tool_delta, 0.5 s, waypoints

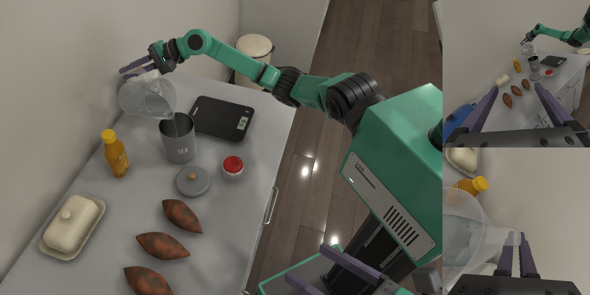R -275 653 784, -92 38 -10, -39 -87 28, 10. L 139 549 197, -67 33 67, 75 29 60, 80. Camera 920, 0 79 62, 100 0 0

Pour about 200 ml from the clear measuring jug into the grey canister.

R505502493495500497490 L500500499500500500500
